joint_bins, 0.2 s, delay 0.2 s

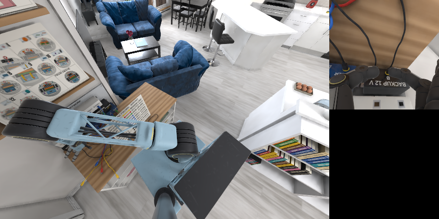R joints -50 63 -9 94 -67 -3 1, 654 528 928, 34 22 -91, -42 91 6, 19, tips 0 -23 158, 30 123 159, 0 19 160, -30 125 157. Torso joints 760. Base. Camera -8 160 1898, 41 -36 -84, -65 -76 0

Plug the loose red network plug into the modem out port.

127 122 125 138 101 105 105 35 128 128 128 128 128 128 128 128 128 128 128 128 128 128 128 128
